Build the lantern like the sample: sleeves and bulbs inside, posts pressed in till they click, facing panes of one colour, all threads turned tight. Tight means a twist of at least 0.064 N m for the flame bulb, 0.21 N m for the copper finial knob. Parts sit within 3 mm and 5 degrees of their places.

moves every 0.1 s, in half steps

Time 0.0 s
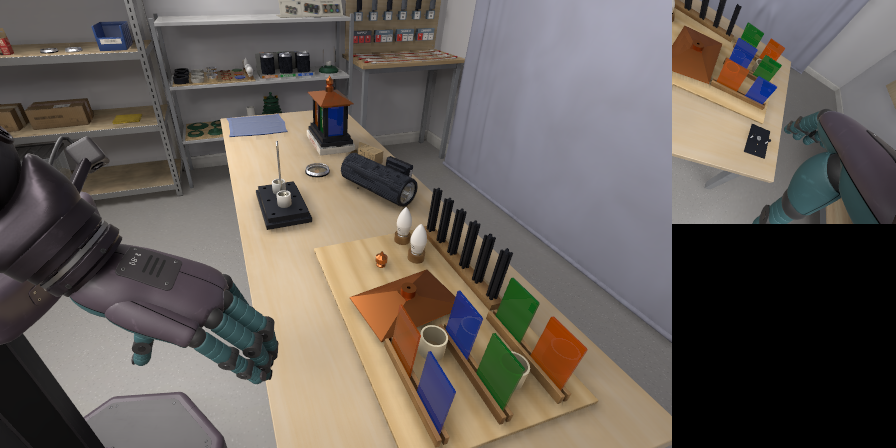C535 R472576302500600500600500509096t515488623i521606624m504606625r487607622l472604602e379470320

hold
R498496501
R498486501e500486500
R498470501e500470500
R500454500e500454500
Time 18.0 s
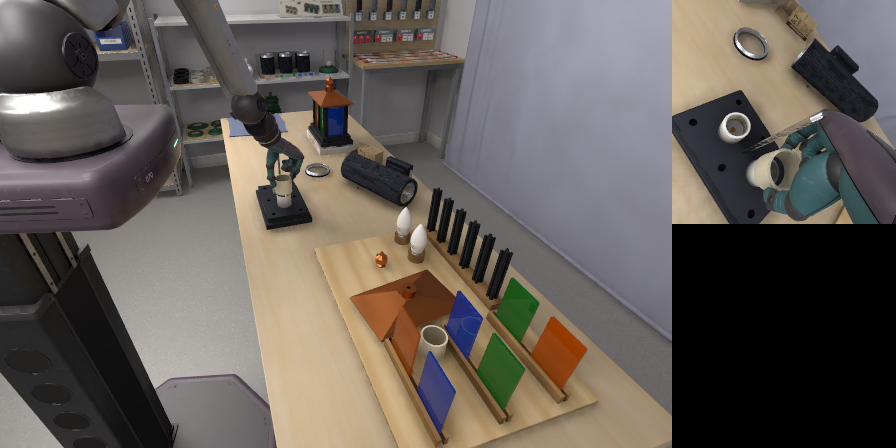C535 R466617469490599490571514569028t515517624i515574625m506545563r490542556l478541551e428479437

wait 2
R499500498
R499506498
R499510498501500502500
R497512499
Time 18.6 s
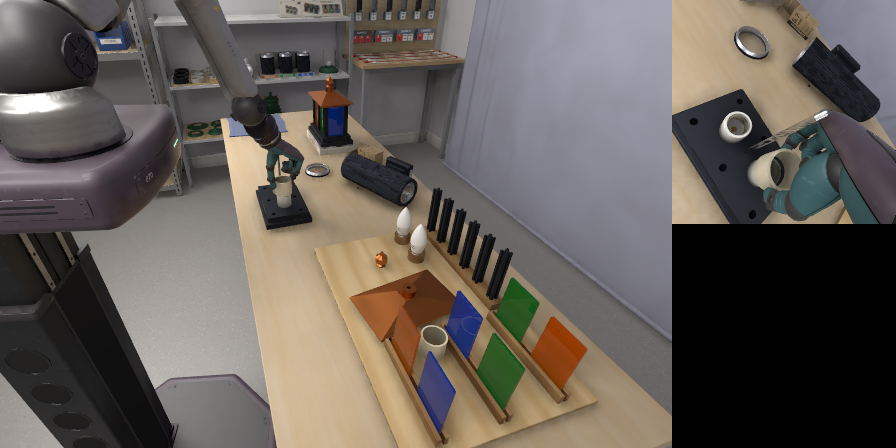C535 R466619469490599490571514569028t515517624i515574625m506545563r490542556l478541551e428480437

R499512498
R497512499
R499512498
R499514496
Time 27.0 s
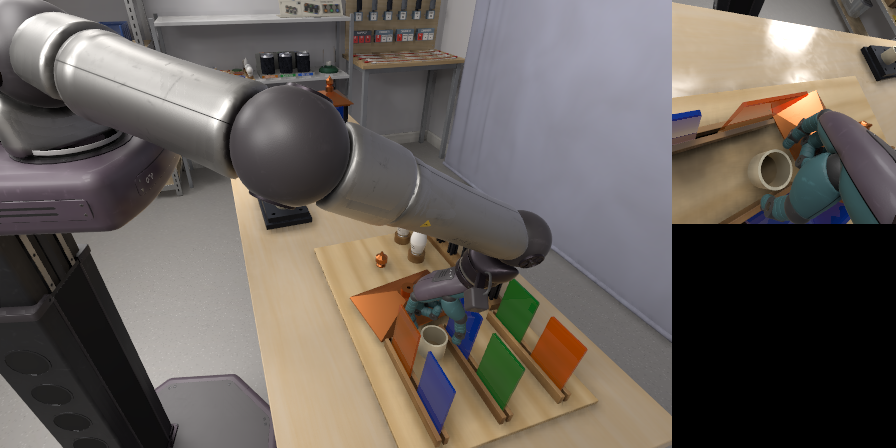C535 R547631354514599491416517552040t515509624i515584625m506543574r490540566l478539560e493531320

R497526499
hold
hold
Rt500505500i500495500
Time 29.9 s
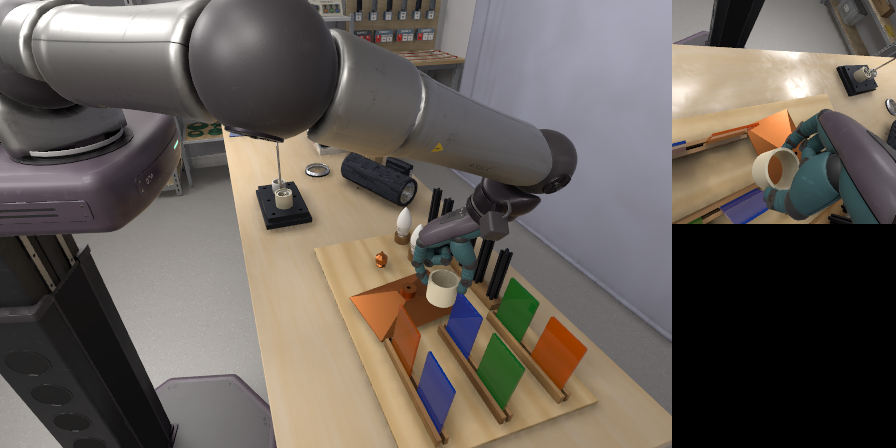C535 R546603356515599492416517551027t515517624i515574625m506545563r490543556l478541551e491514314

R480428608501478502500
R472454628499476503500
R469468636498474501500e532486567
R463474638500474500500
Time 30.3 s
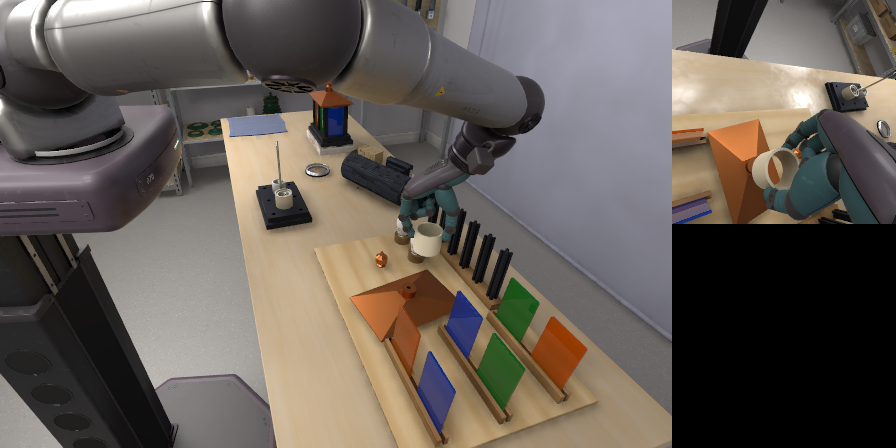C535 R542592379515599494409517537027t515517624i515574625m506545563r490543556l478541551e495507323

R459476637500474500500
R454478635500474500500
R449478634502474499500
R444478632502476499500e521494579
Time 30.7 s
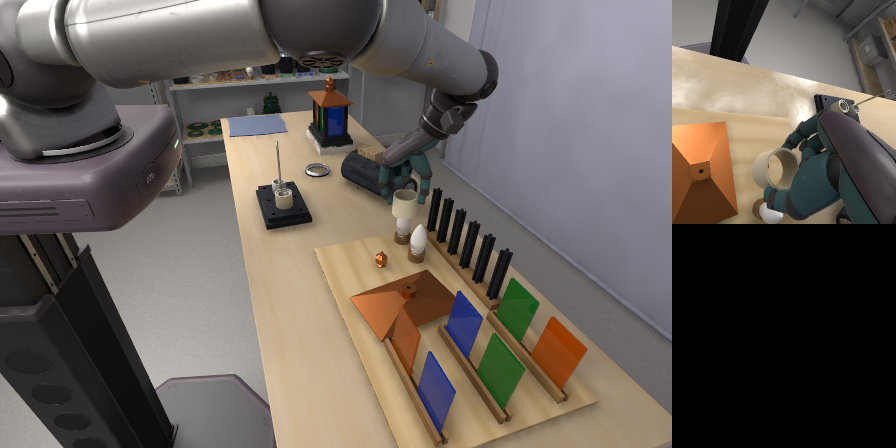C535 R535589402516599496404517523027t515517624i515574625m506545563r490543556l478541551e499505336

R441476630503478501500e520502582
R436476628501478502500e517502585
R431476625500478500500
R426476621500480500500
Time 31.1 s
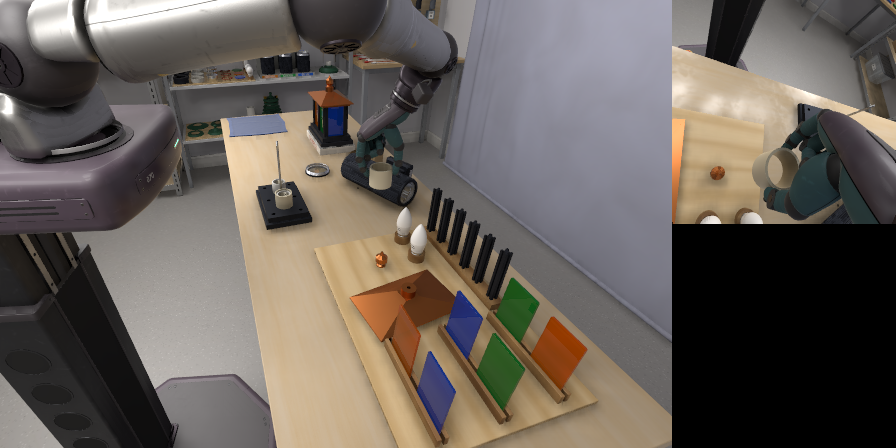C535 R524585424516599498402516510027t515518624i515574625m506545563r490543556l478541551e502505350

R420476619500480500500
R417476615502482499500
R414476612502482499500e497498590
R408476608503484501500e495502589
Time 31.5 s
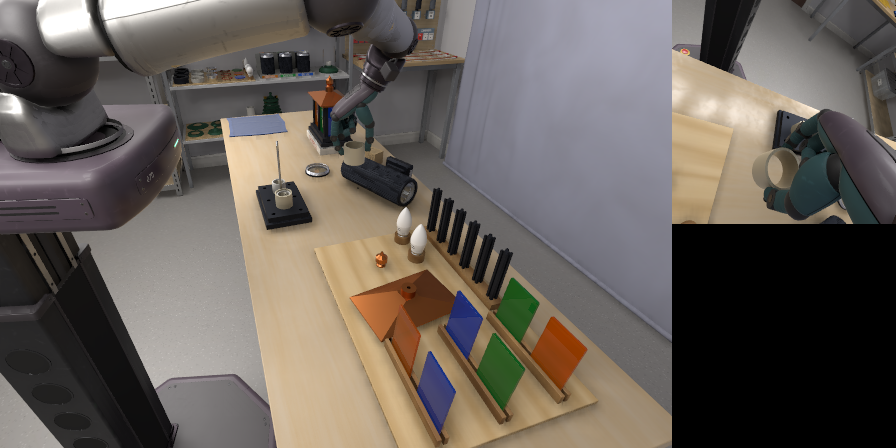C535 R510581444516599500401516500027t515518624i515574625m506545563r490543556l478541551e502503365

R405476605501484502500e489502591
R400476602500484500500e485500590
R397476599500486500500
R393476594500486500500
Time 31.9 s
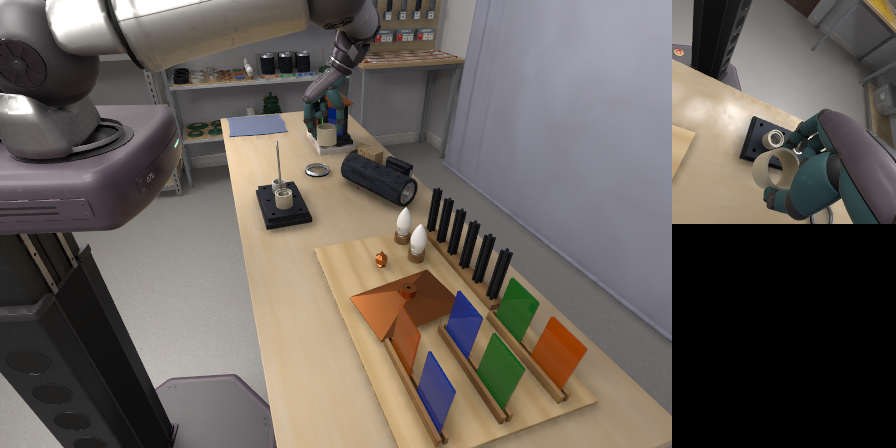C535 R494578462516599501402516491027t515518624i515574625m506545563r490543556l478541551e500503380

R389476589501488502500
R386478586503488501500
R383478583502490499500
R385494578502490499500
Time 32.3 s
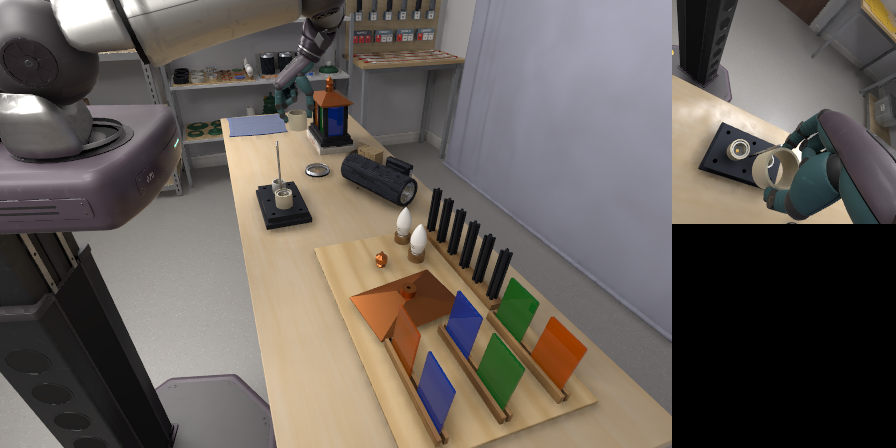C535 R475574477515599503403516484027t515518624i515574625m506545563r490543556l478541551e495501395

R387516571500490500500e460522586
R405554556e467542575
R435592537e477560557
R464622517e488574538
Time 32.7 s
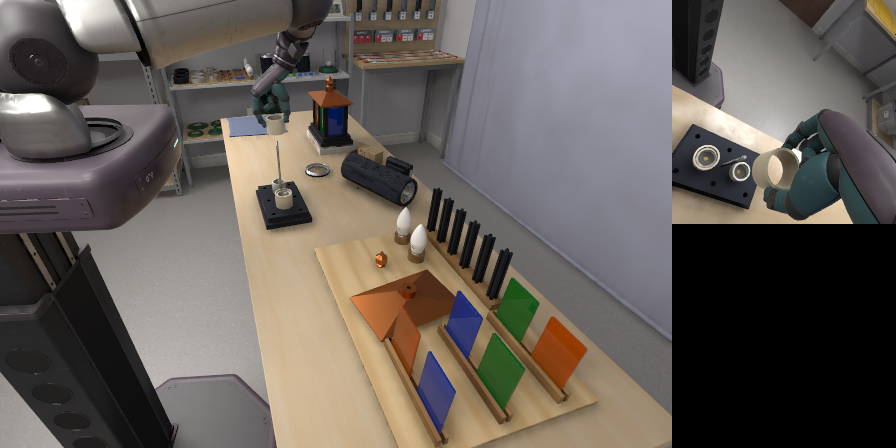C535 R461582486515599503403515481027t515518624i515574625m506545563r490543556l478541551e489506408

R484638503
R494640500
R497634497
R497616497502498499500
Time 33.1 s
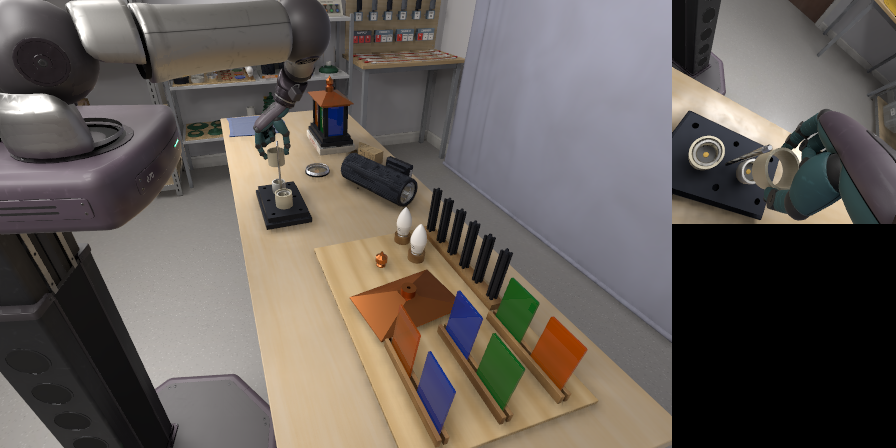C535 R459608487515599503403515481027t515518624i515574625m506545563r490543556l478541551e487519412

R497588497
R499556498
R499526498
R499510496500500500500
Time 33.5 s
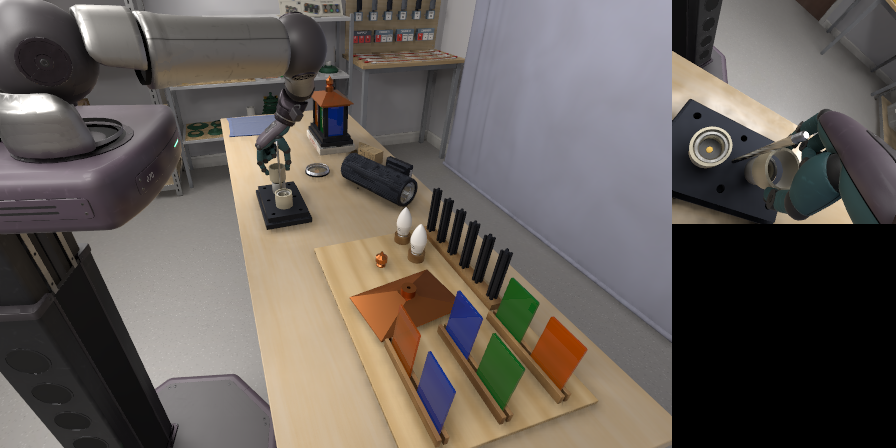C535 R459617487515599503403515480027t515518624i515574625m506545563r490543556l478541551e486526414

hold
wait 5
R499496496
hold
hold
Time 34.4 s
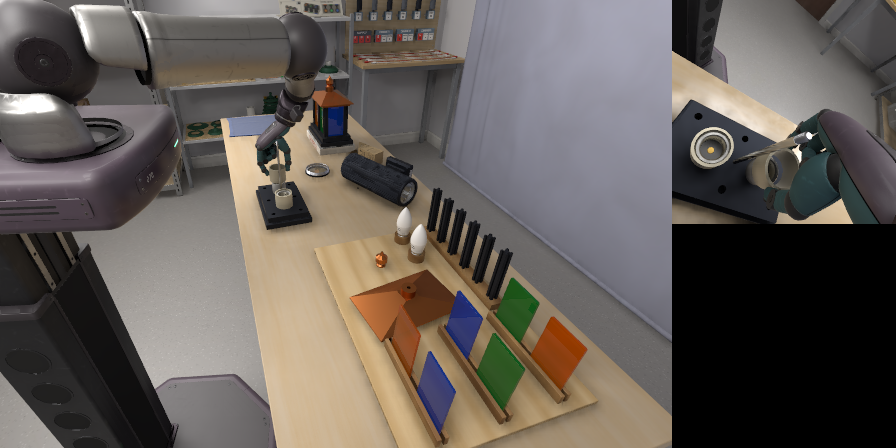C535 R459617486515599503403515480027t515518624i515574625m506545563r490543556l478541551e486526414

hold
R497500499
R497504499
R499508496
R499512496
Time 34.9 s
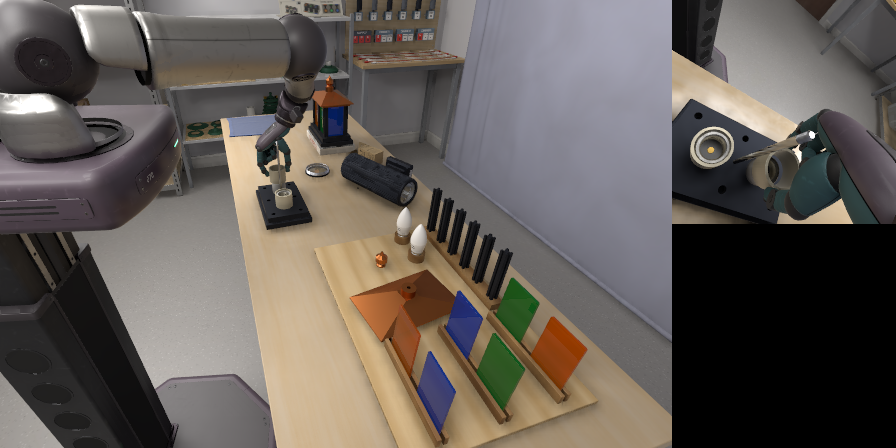C535 R459618486515599503403515480027t515518624i515574625m506545563r490543556l478541551e486527414

R499512496
R499514498
R499514498
R499514498
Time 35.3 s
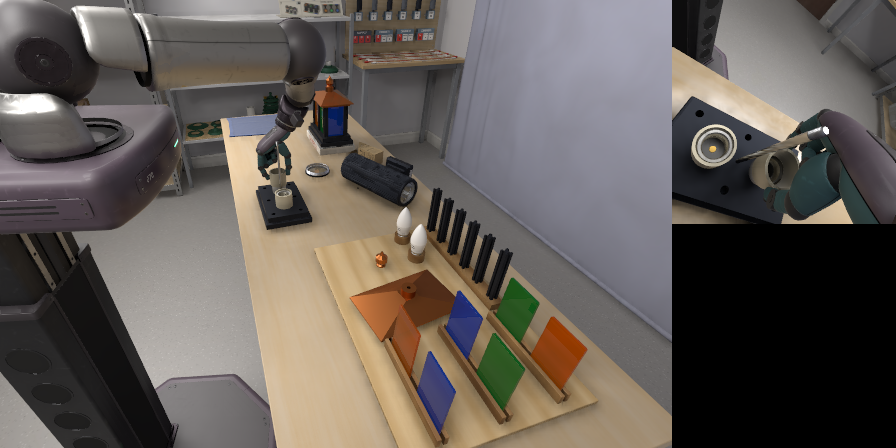C535 R459621486515599503403515480027t515518624i515574625m506545563r490543556l478541551e485528414

R497512499
R497512499
R497512499
R499512496
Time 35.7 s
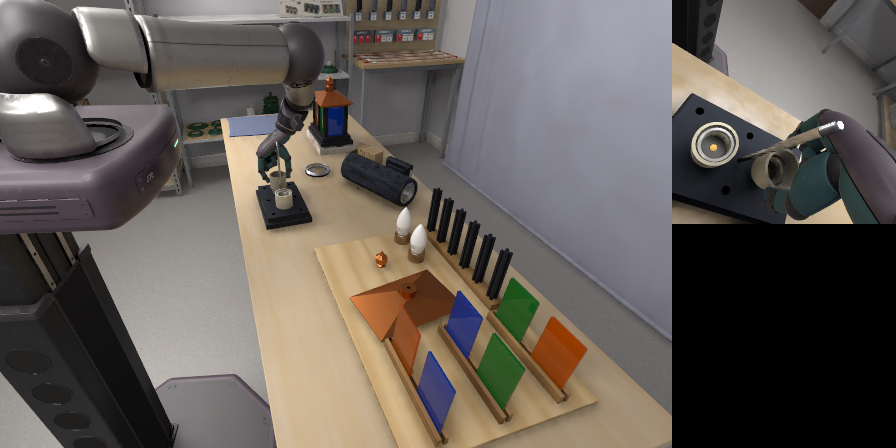C535 R459623486515599503403515480027t515518624i515574625m506545563r490543556l478541551e485530415

R499512496e497518503
R499514498
R499514498
R499512498
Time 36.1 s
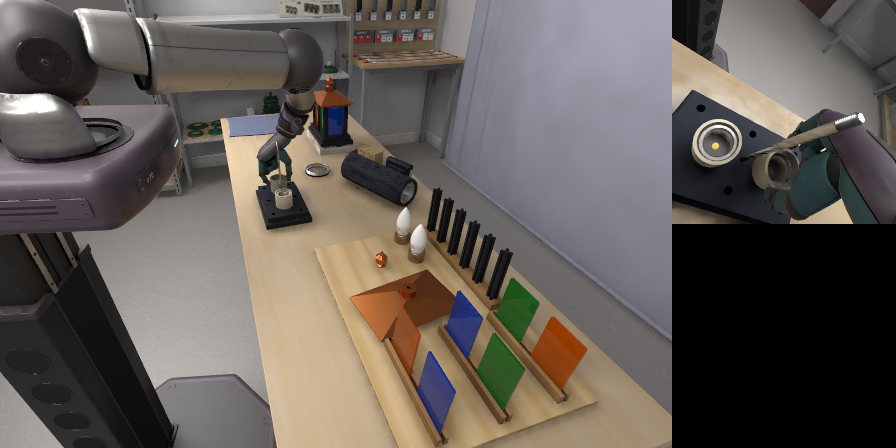C535 R460626486515599503403515480027t515518624i515574625m506545563r490543556l478541551e485532415

R497512499
R497512497
R497514497
hold
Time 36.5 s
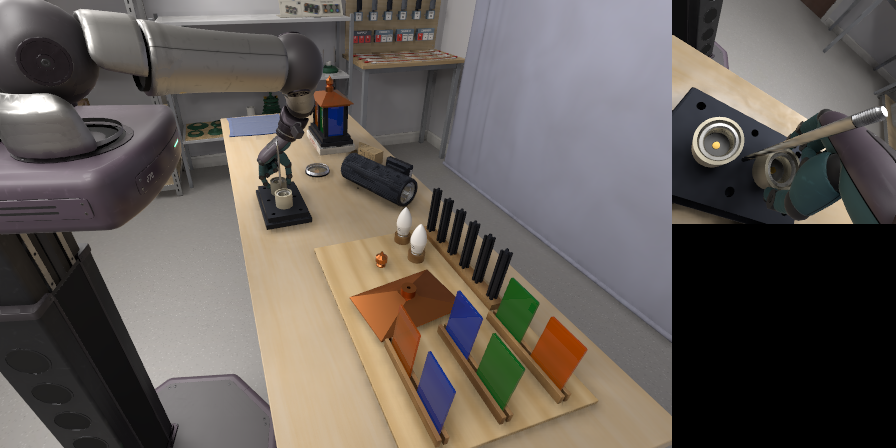C535 R459628486515599503403515480027t515517624i515574625m506545563r490543556l478541551e484533415

hold
R499498498
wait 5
Rt501506499i501494499
Rt499500500i500499500
Rt500498500i500502500
Rt500496500i500504500
Rt500495500i500507500m500499503r500499502l500499501
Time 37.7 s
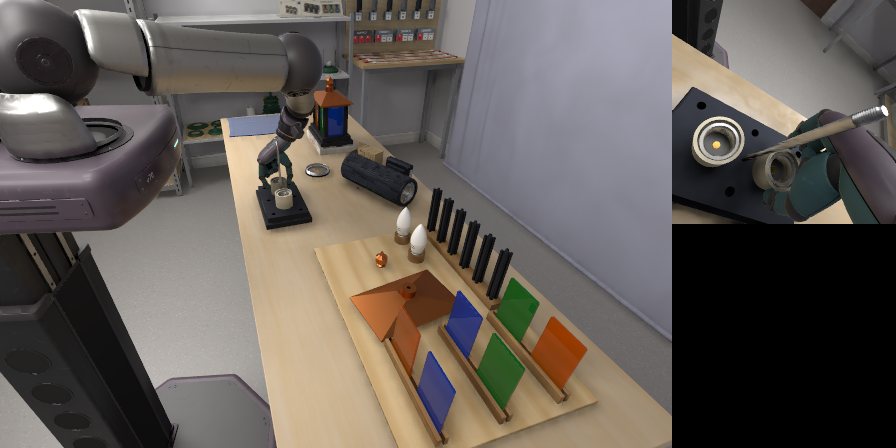C535 R459628486515599503403515480031t514515624i515577625m506545563r490543556l478541551e484533415

Rm500500506r500497503l501497503
Rt501499500i500503500m500500506r500499505l501498505
Rt501500500m500500506r500499503
R497486499m500499505r500501505
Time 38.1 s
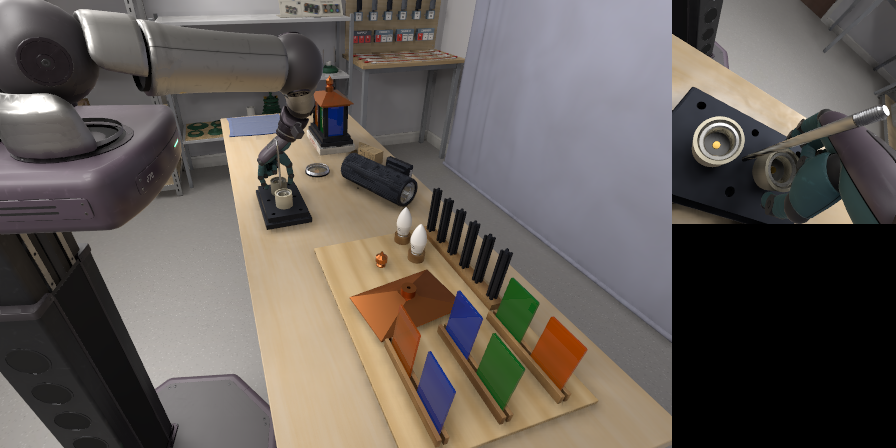C535 R459628486515599503403515480036t515511624i515582625m506544570r490541560l479539555e484533415

R497468499m500499504r500499505l500500502
R497438499t500503500i500498500m500500503l500500504
R499406498t500508500i500493500m500501500r500499501l500500502
R501380497500502500500t500502500i500498500m500500501r500500501l500500502
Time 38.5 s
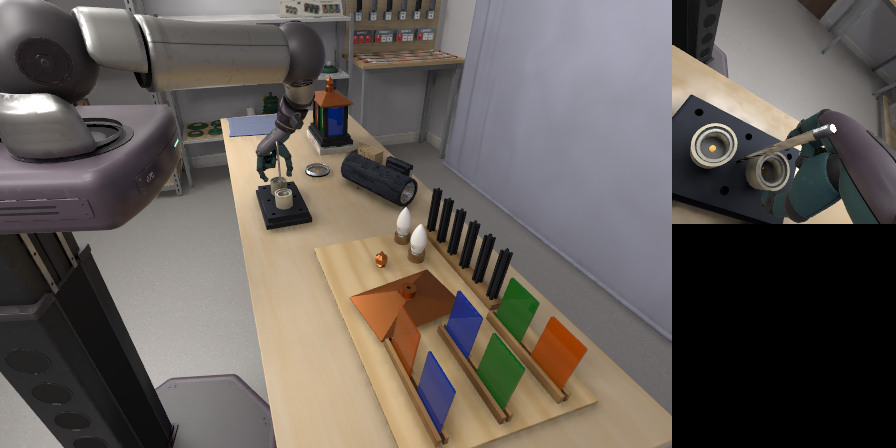C535 R459620486515599503403515480032t515514624i515579625m506544574r490540565l478539559e486528414

R505366496500504500500t500506500i500494500m500500499r500500499l501500500e519428481
R511364494498510501500t500499500i500501500m500500501r500500501l501500501
R525364493499518503500
R539376491499528503500t500498500i500502500
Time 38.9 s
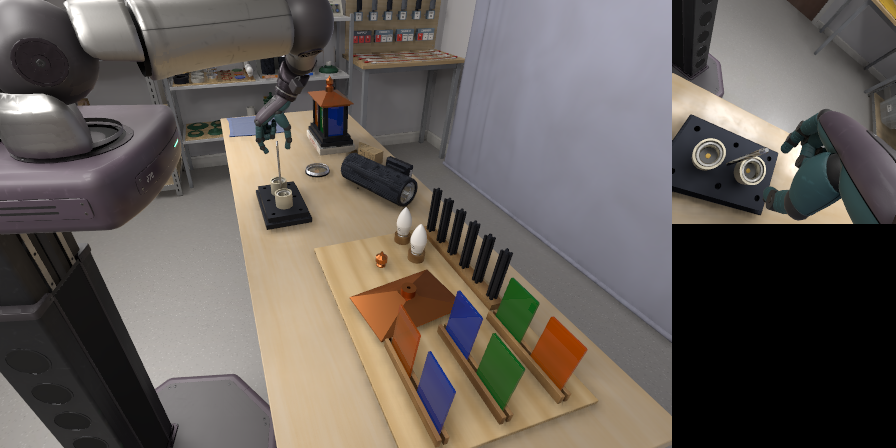C535 R461597486515599502402515485029t515516624i515577625m506544574r490540566l479539559e489515409

R557394487501536502500
R564424484501542502500
R570458482501546504500
R573488479499548504500e526498447
